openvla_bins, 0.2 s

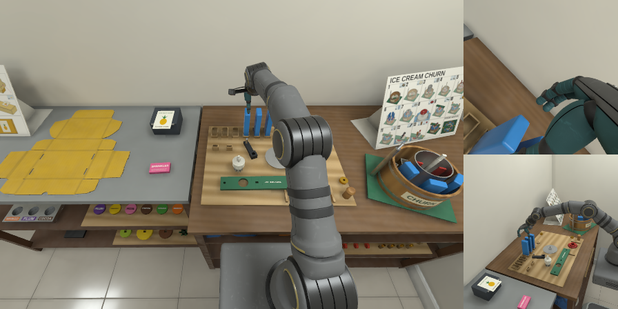R 65 -200 817, 1 62 79, 1 -79 62, 65, tips 13 0 105, 20 78 105, 6 78 105. Base. Head 0 52. Camera 1542, 0 -61 -79

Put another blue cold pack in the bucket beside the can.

128 129 129 128 128 128 205 128 128 128 128 128 128 128 128 128 128 128 128 128 128
